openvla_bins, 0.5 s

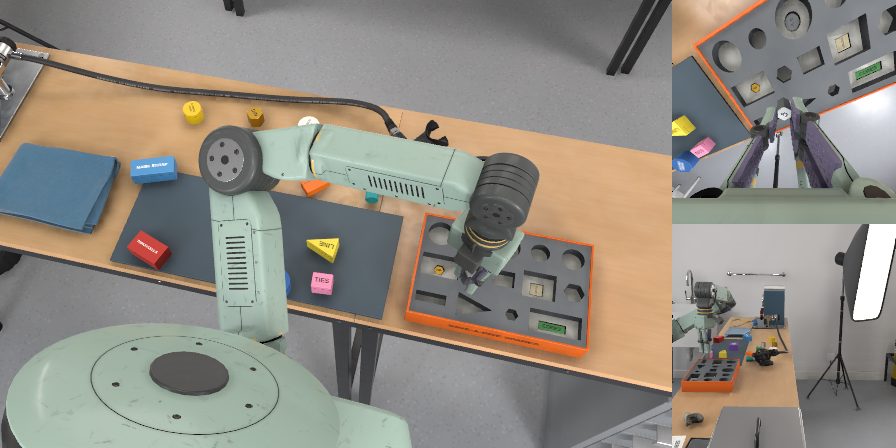R 205 75 955, 2 47 88, 77 55 -31, 16. Camera 1000, -2 -46 -89

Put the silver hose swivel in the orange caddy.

178 161 122 129 135 140 20
